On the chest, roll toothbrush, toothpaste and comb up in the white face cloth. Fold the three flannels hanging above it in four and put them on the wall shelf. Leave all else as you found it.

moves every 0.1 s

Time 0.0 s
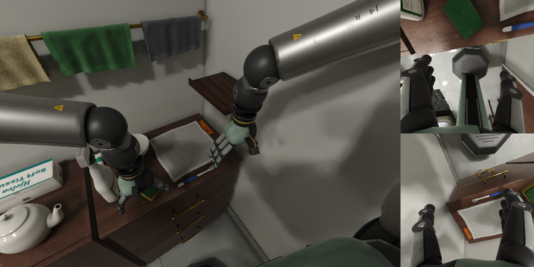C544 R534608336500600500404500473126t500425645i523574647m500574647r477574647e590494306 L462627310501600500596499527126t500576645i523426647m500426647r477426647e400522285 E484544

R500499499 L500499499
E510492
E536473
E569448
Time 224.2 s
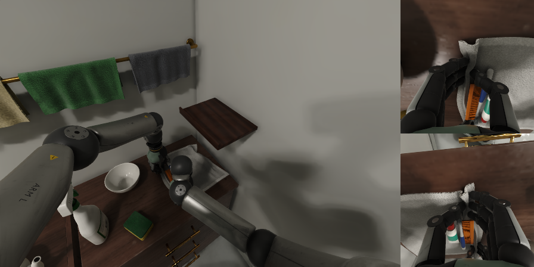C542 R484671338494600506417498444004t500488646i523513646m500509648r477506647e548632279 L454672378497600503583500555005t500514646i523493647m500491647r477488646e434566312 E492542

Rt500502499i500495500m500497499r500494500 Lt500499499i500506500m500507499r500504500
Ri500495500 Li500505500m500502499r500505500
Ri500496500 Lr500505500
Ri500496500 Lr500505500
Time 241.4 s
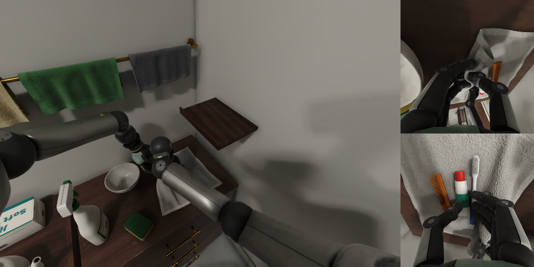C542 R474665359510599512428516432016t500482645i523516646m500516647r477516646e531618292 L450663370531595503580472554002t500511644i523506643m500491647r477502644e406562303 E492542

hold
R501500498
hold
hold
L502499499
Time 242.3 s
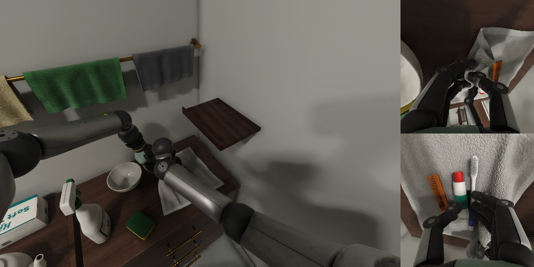C542 R477666358510599512427515434016t500482645i523516646m500516647r477516646e533619292 L453663371532595501581472551002t500511644i523506643m500491647r477502644e408562304 E492542

R518499499500503500500 L519499502500503500500 B504498517
R516499500500503500500 L518499502500503500500 B503498517
R515499499500503500500 L516499501500503501500 B503499516
R512498498500503500500 L512498500501503501500 B502499512
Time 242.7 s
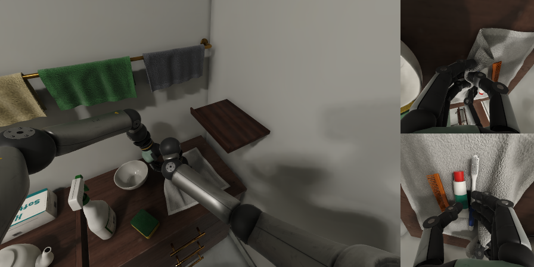C542 R483666358511599511424515437016t500482645i523516646m500516647r477516646e538621292 L461663372531595500583473548002t500511644i523506643m500491647r477502644e414563307 E492542

R507498498 L508498499 B501499508
R504499499
hold
hold
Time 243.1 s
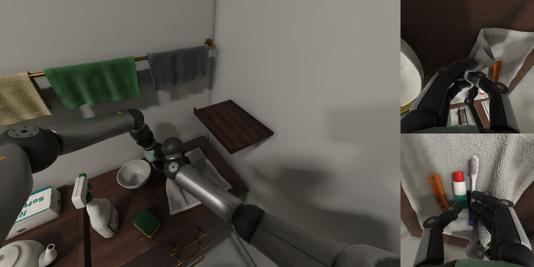C542 R485666358511599511423515438016t500482645i523516646m500516647r477516646e540622292 L463662372531595500584472546002t500511644i523506643m500491647r477502644e415562307 E492542

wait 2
R501499499
R502498499 L501499499500500501500
R503496499 L501499499500500502500
R505494500501500501500 L500500499499500504500
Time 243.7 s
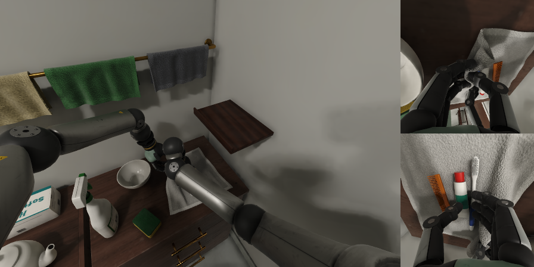C542 R486665358511599511423515438016t500482645i523516646m500516647r477516646e541622292 L463663372530595500585474546002t500511644i523506643m500491647r477502644e416562307 E492542

R507492501502500501500 L499502498498500507500
R510491502503500502500 L499503498497500510500
R513491505503499502500 L499503498497500511500
R515493507502498503500 L499503498497500511500
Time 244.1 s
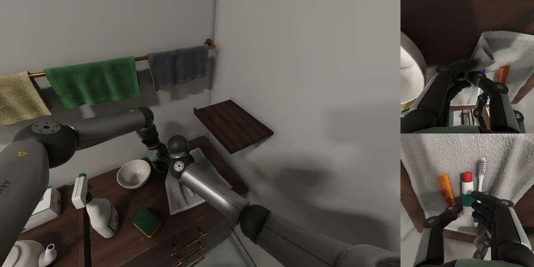C542 R490662360508599515423516438016t500482645i523516646m500516647r477516646e545623292 L462664372517598496587487547002t500511644i523506643m500491647r477502644e425561310 E492542

R515495509501497503500 L498504498496499512500
R514496509501497503500 L498504498496499512500
R512497508501497504500 L499503498497500511500m500511496
R510498507500497503500 L498503498498500509500
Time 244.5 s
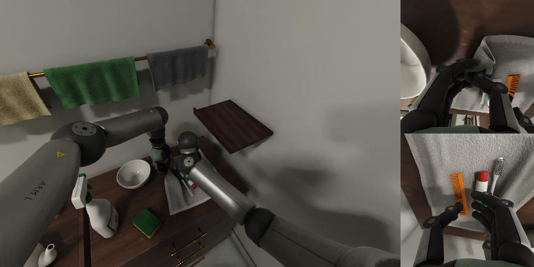C542 R495661364502599516425512435016t500482645i523516646m500516647r477516646e548625290 L460667371500600490588505548002t500510644i523506643m500491647r477502644e441564312 E492542

R507498506500497502500 L499502498498500507500
R505499504 L499500498499500505500
R502499501500499501500 L500499498500500503500
hold
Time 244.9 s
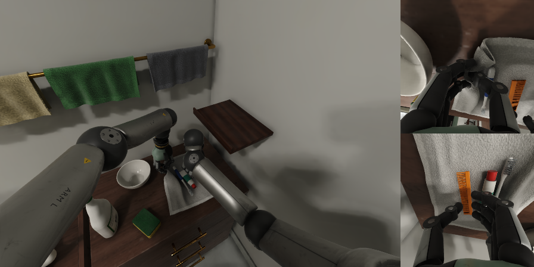C542 R497661366499599516427510433016t500482645i523516646m500516647r477516646e547626289 L460667372493599488587512548002t500510644i523506643m500490648r477502644e451567312 E492542

hold
R500499499
hold
hold
L500498495
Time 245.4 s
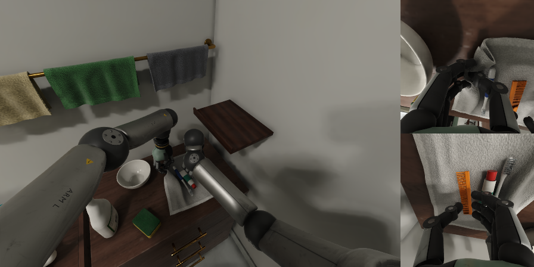C542 R497661366499599516427510432016t500482645i523516646m500516647r477516646e547626289 L460668372492599488587512548002t500510644i523506643m500490648r477502644e451567312 E492542

hold
hold
hold
L500499497
Rt500496501i500506502m500504501r500506502
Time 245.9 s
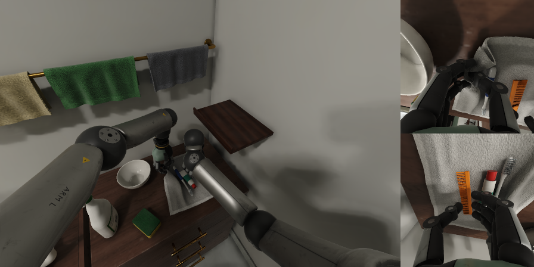C542 R497661366499599516427510432016t500482645i523516646m500516647r477516647e547626289 L460667371492599488587512548002t500510644i523506643m500490648r477502644e450566312 E492542

Rt500483505i500528505m500519504r500524505
Rt500462505i500555500m500532504r500551501
Rt500453501i500574484m500545500r500572486
Rt500459496i500557480m500540496r500561479
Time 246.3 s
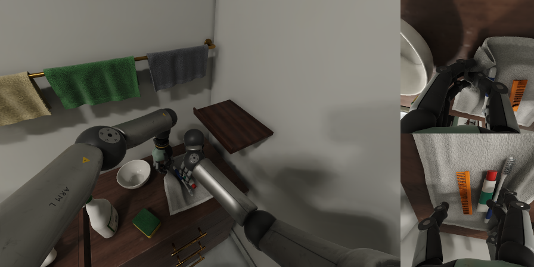C542 R497660366499599516427510432076t500452651i523569649m500546652r477565650e547626289 L460667371492599488587512548002t500510644i523506643m500490648r477502644e450566312 E492542

Rm500527495
Rt500486495i500513490m500513496r500515489
Rt500492497r500507494
Rt500496498
